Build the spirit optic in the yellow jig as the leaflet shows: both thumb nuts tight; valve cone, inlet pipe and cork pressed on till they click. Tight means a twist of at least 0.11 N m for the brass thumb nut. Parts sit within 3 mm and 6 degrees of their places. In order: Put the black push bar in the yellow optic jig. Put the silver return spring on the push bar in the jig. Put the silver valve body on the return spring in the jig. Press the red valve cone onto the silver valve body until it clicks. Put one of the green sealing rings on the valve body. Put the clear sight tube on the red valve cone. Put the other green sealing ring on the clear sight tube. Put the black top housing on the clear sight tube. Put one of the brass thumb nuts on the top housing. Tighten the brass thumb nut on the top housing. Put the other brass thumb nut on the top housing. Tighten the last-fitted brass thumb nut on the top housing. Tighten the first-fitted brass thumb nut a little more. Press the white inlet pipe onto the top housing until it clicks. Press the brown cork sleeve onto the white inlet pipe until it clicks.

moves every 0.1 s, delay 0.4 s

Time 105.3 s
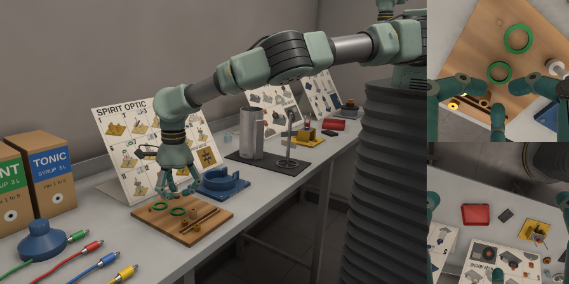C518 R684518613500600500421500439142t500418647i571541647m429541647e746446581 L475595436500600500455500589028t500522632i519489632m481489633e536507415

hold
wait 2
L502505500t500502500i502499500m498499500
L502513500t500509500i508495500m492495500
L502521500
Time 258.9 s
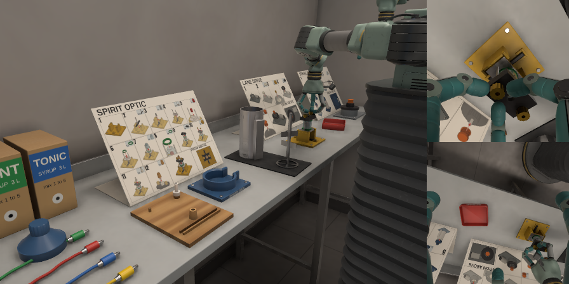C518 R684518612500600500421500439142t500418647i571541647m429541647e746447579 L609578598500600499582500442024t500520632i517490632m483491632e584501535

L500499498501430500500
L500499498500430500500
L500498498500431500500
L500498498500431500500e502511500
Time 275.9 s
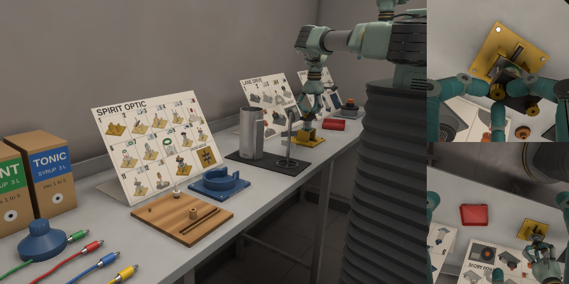C518 R684518612500600500421500439142t500418647i571541647m429541647e746446579 L609579598500600500540500408024t500520632i518490632m482490633e584500535

L499499498500431500500
L499499498500430500500
L500499498500430500500
L500498498500430500500
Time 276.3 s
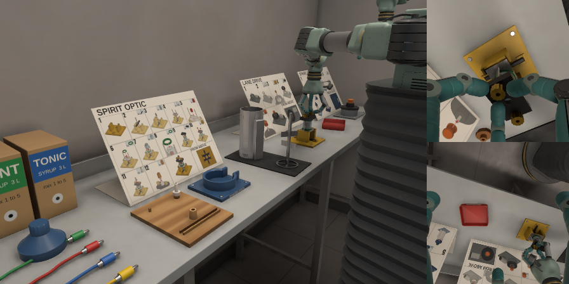C518 R684518612500600500421500439142t500418647i571541647m429541647e746446579 L609579598500600499592499460024t500520632i518490632m482490633e584502534

L500499498500431501500
L500498497500431501500
L500499497500430500500e500511499
L500499497501430500500
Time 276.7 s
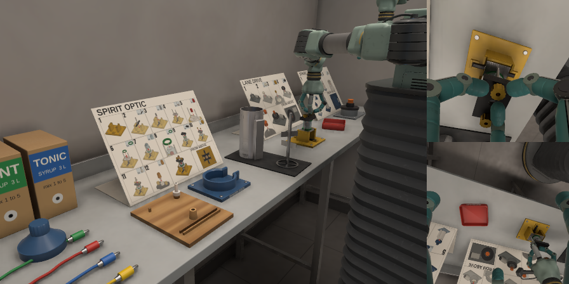C518 R684518612500600500421500439142t500418647i571541647m429541647e746446579 L609579598501600499594500533024t500520632i518490632m482490633e583504534

L500499498501430500500
L500498498500431500500
L500498498500430500500
L500498498500430500500
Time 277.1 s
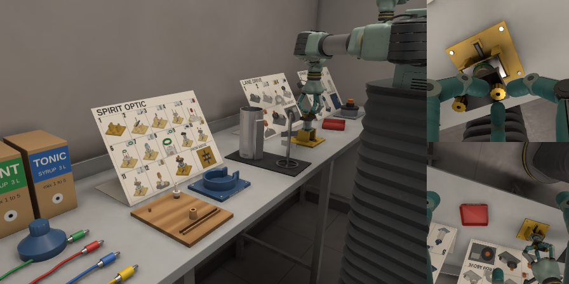C518 R684518612500600500421500439142t500418647i571541647m429541647e746446579 L609579598500600500538500592024t500520632i518490632m482490633e582506534

L500499498500430500500
L500499498500431500500
L500499498500431500500e505512501
L500498498500431500500
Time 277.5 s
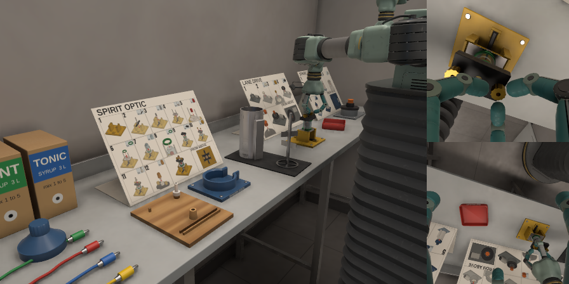C518 R684518612500600500421500439142t500418647i571541647m429541647e746446579 L609579598500600500456500590024t500520632i518490632m482490633e582508533

L500499498500430500500
L500499498500430500500
L500499498500430500500
L501499498500431500500
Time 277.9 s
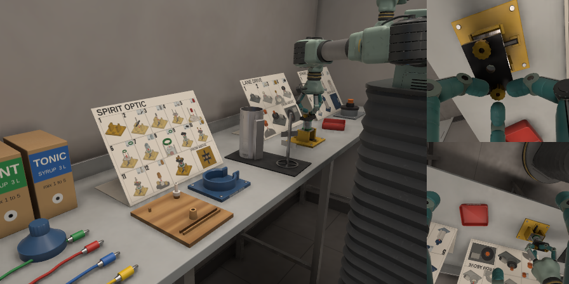C518 R684518612500600500421500439142t500418647i571541647m429541647e746446579 L609579598500600500404500527024t500520632i518490632m482490633e582512533

L500498498500436500500
L500498498500445500500
L500499498500460500500e506510500
L500499498501478500500
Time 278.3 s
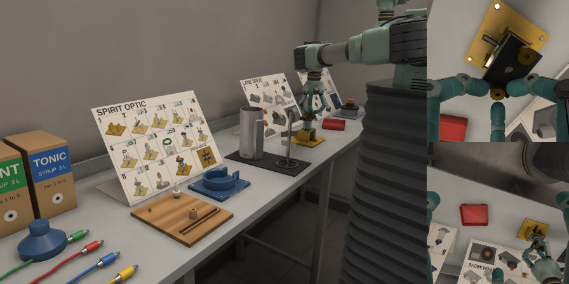C518 R684518612500600500421500439142t500418647i571541647m429541647e746446579 L609579598500600500416500445024t500520632i518490632m482490633e583515533

hold
L500498498500498500500
L500498498
hold
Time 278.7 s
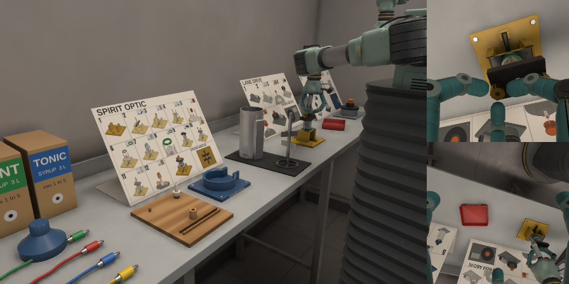C518 R684518612500600500421500439142t500418647i571541647m429541647e746446579 L609579598500600500466500406024t500520632i518490632m482490633e583518532

hold
Lt500495500i496502500m504503500
hold
Li496502500m505502500
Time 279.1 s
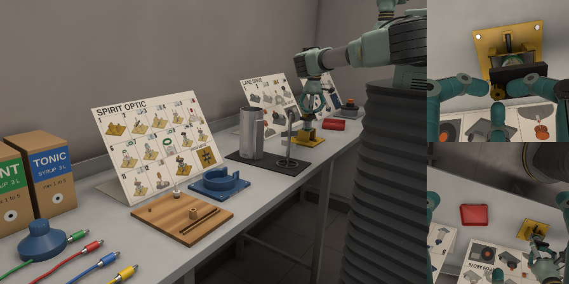C518 R684518612500600500421500439142t500418647i571541647m429541647e746446579 L609579598500600500468500405024t500520632i518490632m482490633e583519532

Lt500496500i496502500m505502500
Li496502500m505502500
Lt500501500i496502500m500500499
Lt500500499i498501498m503502497
Lt500498498i496503496m505503496
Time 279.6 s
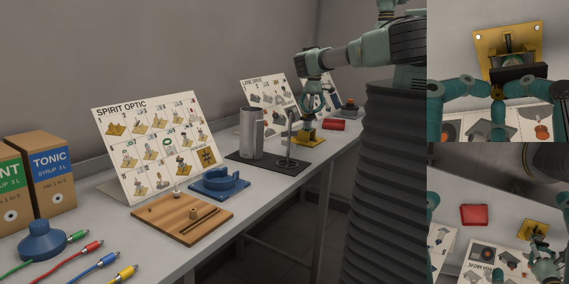C518 R684518612500600500421500439142t500418647i571541647m429541647e746446579 L609579598500600500467500405015t500515632i514492632m486492633e583519532

L500499498500508500500
L500499498500521500500
L500499497500538500500t500497499i496502498
L500499497501553500500
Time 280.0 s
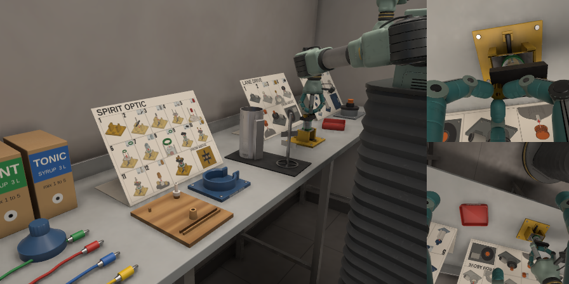C518 R684518612500600500421500439142t500418647i571541647m429541647e746446579 L609579598500600500467500405013t500515632i512493632m487493632e583519532

L500499498501564500500
L500499498500568500500
L500499498500569500500
L500499498500569500500t500497498m506502497
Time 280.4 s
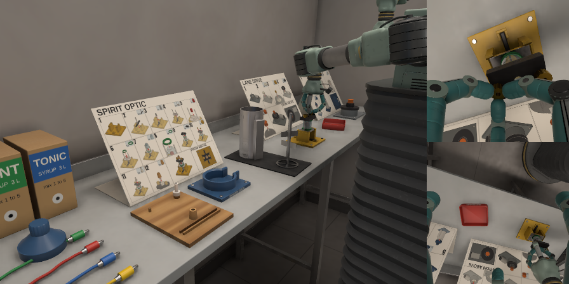C518 R684518612500600500421500439142t500418647i571541647m429541647e746446579 L609579598500600500434500425012t500514632i512493632m487493632e583517532

L500499498500570500500
L500499498500570500500
L500499498500570500500
L500499498500570500500
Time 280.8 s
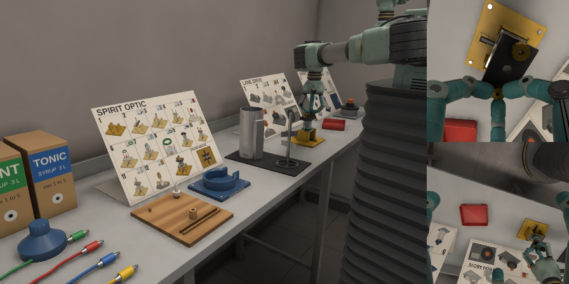C518 R684518612500600500421500439142t500418647i571541647m429541647e746446579 L609579598500600500400500508012t500514632i512493632m488493633e582512533

L500499498500570500500
L500499498500570500500e504497502
L500499498500569500500
L500499498500569500500
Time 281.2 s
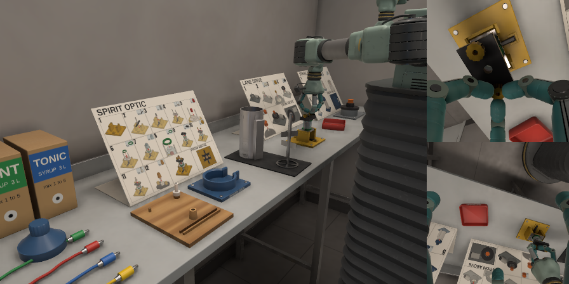C518 R684518612500600500421500439142t500418647i571541647m429541647e746446579 L609579598500600500432500574012t500514632i512493632m488493633e582509533

L500499498501570500500
L500499498500570500500
L500499498500570500500
L500499498500569500500
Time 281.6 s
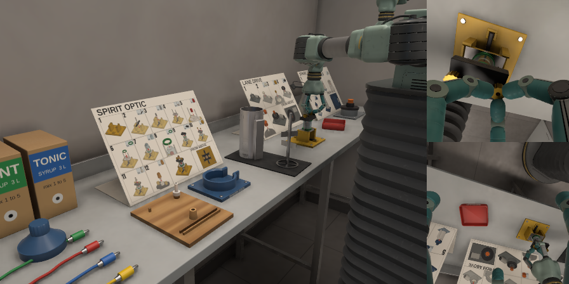C518 R684518612500600500421500439142t500418647i571541647m429541647e746447579 L609579598500600500510500599012t500514632i512493632m488493633e583507534

L500499498500569499500
L500499498500570500500
L500499498500570500500
L500499498500570500500
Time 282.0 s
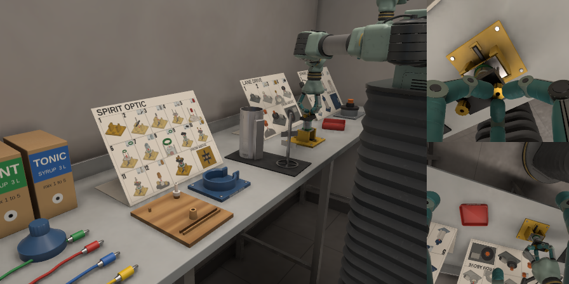C518 R684518612500600500421500439142t500418647i571541647m429541647e746447579 L609579598500600500581500558012t500514632i512493632m488493633e583504534

L500499498500570500500
L500499498500570500500
L500498498500565500500
L500498498500555500500
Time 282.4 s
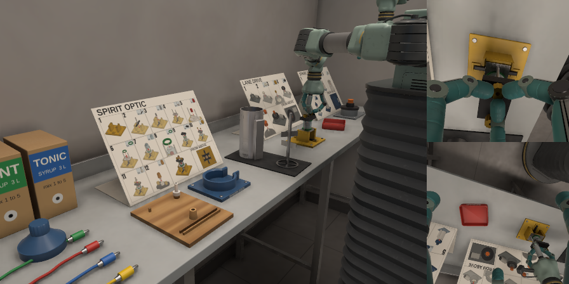C518 R684518612500600500421500439142t500418647i571541647m429541647e746447579 L609579598500600500595500468012t500514632i512493632m488493633e584502535

L500499498500540500500
L500499498500522500500
Li497502498m506503496
hold
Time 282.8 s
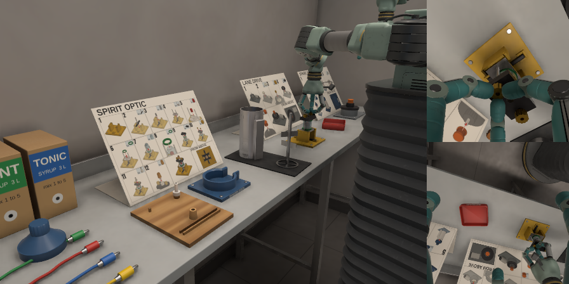C518 R684518612500600500421500439142t500418647i571541647m429541647e746447579 L609579598500600500553500415012t500514632i512493632m488493633e584500535

hold
Lt500498499i497501499m504502497
Lt500499500i499500500m501501499
Lt500501500i501500500m499500500
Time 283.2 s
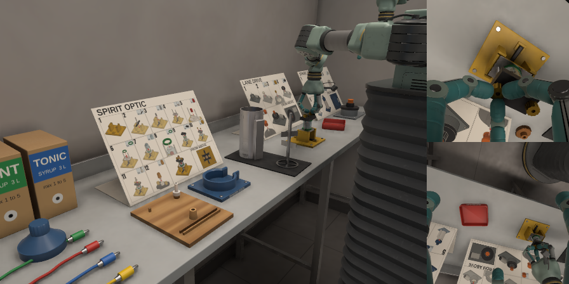C518 R684518612500600500421500439142t500418647i571541647m429541647e746447579 L609579598500600500536500407012t500514632i512493632m488493633e584500535

Lt500502500i502499500m498499500
Lt500504500i503498500m497498500
Lt500504500i504497500m496497500
Li503498500m497498500
Lt500502500m497499500
L500498497500498500500
L500498497500486500500i501500500
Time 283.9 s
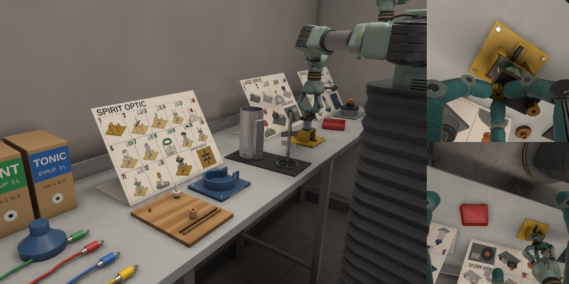C518 R684518612500600500421500439142t500418647i571541647m429541647e746447579 L609579598500600500536500407018t500518632i515491632m485491632e585500535

L500498498500471500500t500501501
Re497501503 L500498498500453500500e501508500
L500499498501441500500
L500499498501434500500
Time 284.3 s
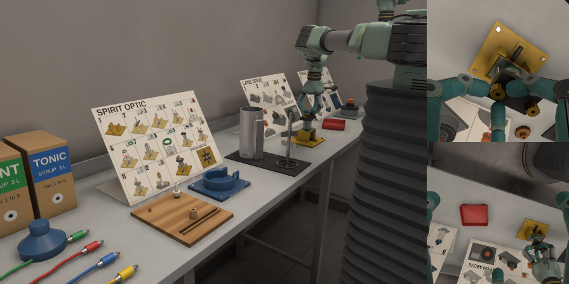C518 R684518612500600500421500439142t500418647i571541647m429541647e746447579 L609579598500600499540500408023t500519632i517490633m483490633e584500535

L499499498500432500500
L500498498500431500500
L500498498500430500500
L500498498501430500500
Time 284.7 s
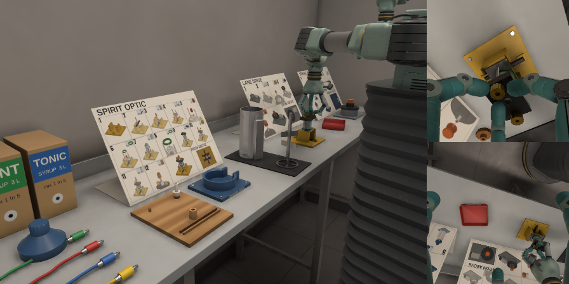C518 R684518612500600500421500439142t500418647i571541647m429541647e746447579 L609579598500600500587500451024t500520633i517490633m483490633e584502535

L500499498501430500500
L499499498500431500500
L500499497500431500500e502511501
L500498497500431500500
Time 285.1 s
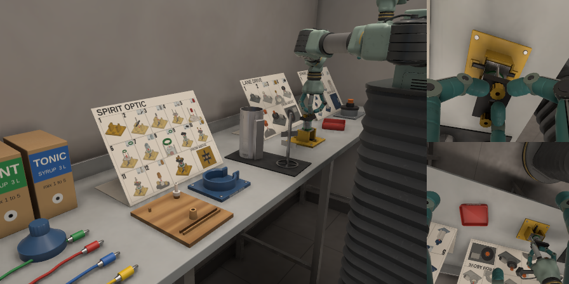C518 R684518612500600500421500439142t500418647i571541647m429541647e746447579 L609579598500600500591500542024t500520633i517490633m483490633e583503534

L500499497500430500500
L500498498500430500500
L500499498500431500500
L500499498500431500500
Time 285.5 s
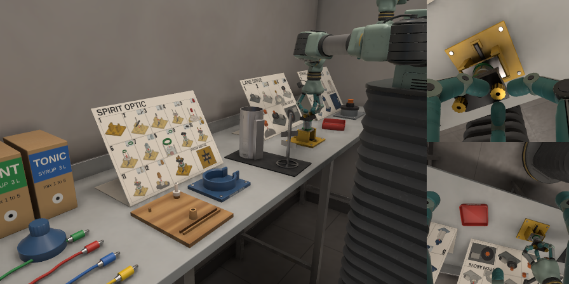C518 R684518612500600500421500439142t500418647i571541647m429541647e746447579 L609579598500600500539500592024t500520633i517490633m483490633e582506534

L500499498500431500500
L500498498500430500500
L500498498500430500500e504511501
L500499498500430501500
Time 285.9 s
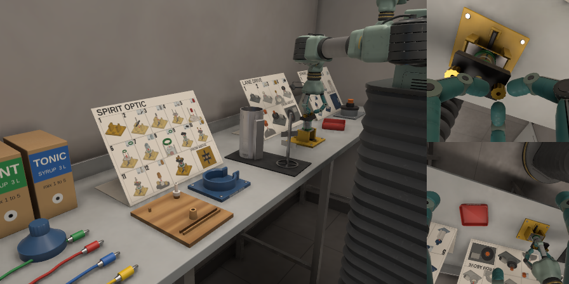C518 R684518612500600500421500439142t500418647i571541647m429541647e746447579 L609579598500600500457500590024t500520633i517490633m483490633e582508533

L500499498500431500500
L500499498500431500500
L500498498500432500500
L500498498500440500500
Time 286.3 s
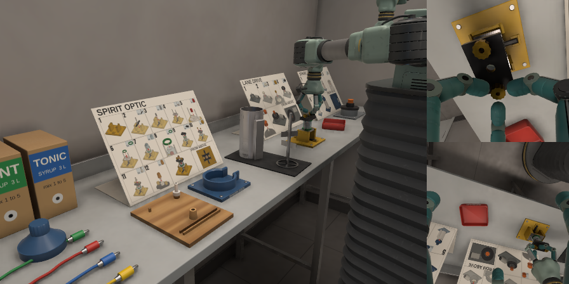C518 R684518612500600500421500439142t500418647i571541647m429541647e746447579 L609579598500600500404500528024t500520633i517490633m483490633e582511533

L500499498500451500500
L500499498500470500500
L500499498500485500500
hold
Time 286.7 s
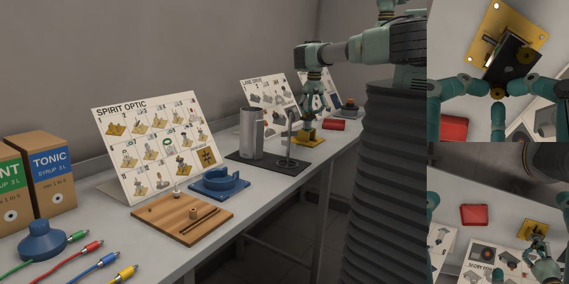C518 R684518612500600500421500439142t500418647i571541647m429541647e746447579 L609579598500600500414500449024t500520633i517490633m483490633e582514533

hold
hold
Lt500495500i496502500m504502500
hold
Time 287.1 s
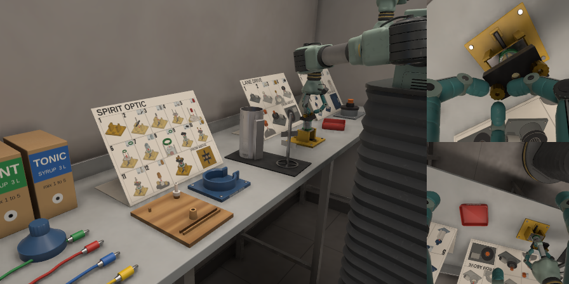C518 R684518612500600500421500439142t500418647i571541647m429541647e746447579 L609579598500600500431500428024t500520633i517490633m483490633e583515533

Lt500495500i496502500m504502500
Lt500496500i496502500m505502500
Lt500496500i496502500m504502500
Lt500500499i499500500m501500500
Lt500498497i496502496m504502496
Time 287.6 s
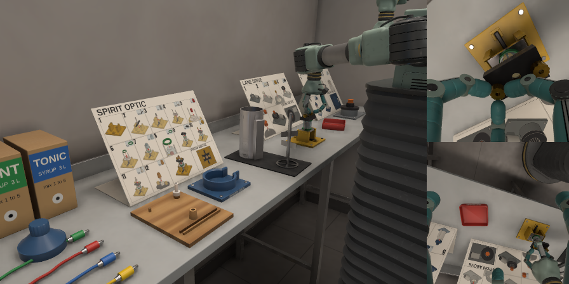C518 R684518612500600500421500439142t500418647i571541647m429541647e746447579 L609579598500600500431500428016t500516633i514492633m486492633e583515533

L500499498t500497497i495503496m505503496
L500499498500503500500
L500499498500514500500e504502501
L500499498500529500500
L500499498501546500500
